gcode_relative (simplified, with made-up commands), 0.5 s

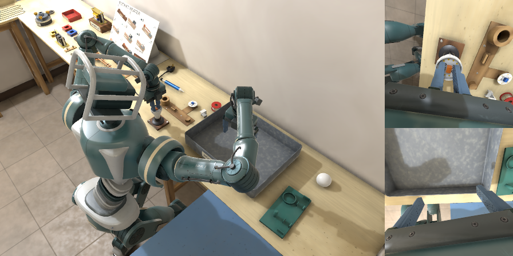R 334 -356 213, 0 0 -100, 0 -100 0, 110. L 343 103 107, 0 1 -100, 99 -17 -1, 18. Base. Camera -382 -702 1109, 53 43 -74, 60 -80 -3

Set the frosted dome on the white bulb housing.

T2 G91 G1 X0.0 Y0.0 Z18.0 A0.0 B0.0 C0.0 S57.8
